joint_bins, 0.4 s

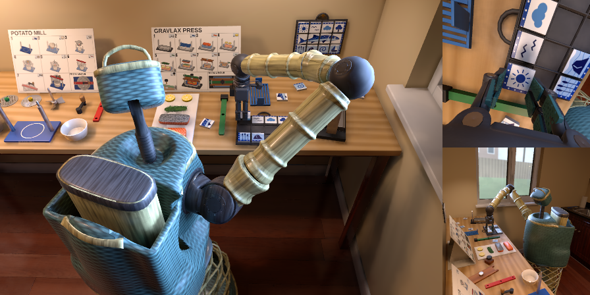R joints 145 36 49 124 -55 -67 137, 563 -113 57, 0 0 -100, -95 -31 0, 49. Torso joints 427. Base. Camera -516 -502 997, 64 29 -71, 38 -92 -4

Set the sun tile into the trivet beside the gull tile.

128 128 127 129 127 129 128 90 128 128 128 128
